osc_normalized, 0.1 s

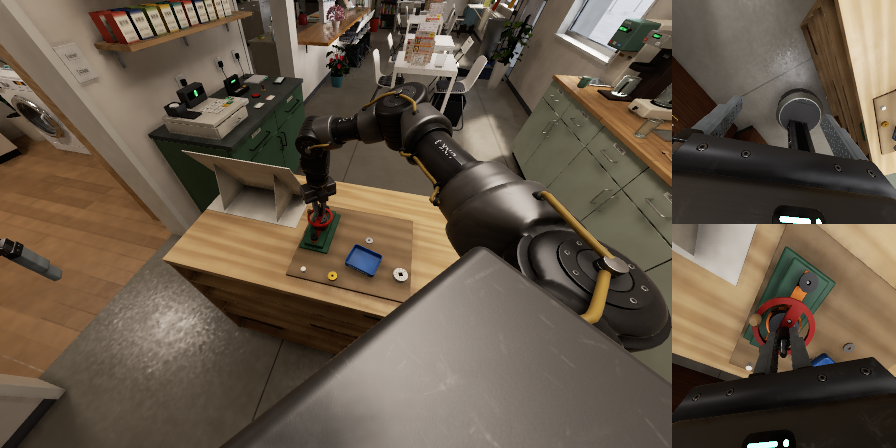R 608 -313 131, 0 0 -100, -11 -99 0, 17. L 549 315 360, 0 0 -100, 0 -100 0, 110. Head -35 49. Camera 115 -44 711, 53 -37 -76, -57 -82 0

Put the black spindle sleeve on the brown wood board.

[-0.001, 0.000, 0.057, 0.000, 0.000, 0.000, 1.00, 0.000, 0.000, 0.000, 0.000, 0.000, 0.000, -1.00, 0.000, 0.000]
